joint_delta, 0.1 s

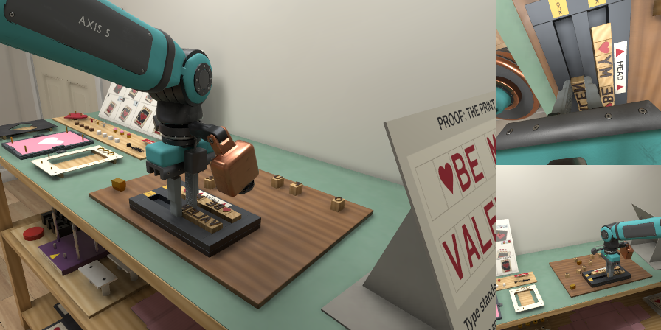R joints 4 4 107 0 68 105, 676 -41 46, 0 0 -100, 95 -33 0, 23. Camera 192 -351 351, 86 34 -37, 38 -92 3

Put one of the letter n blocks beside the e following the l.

R502500502500498498477
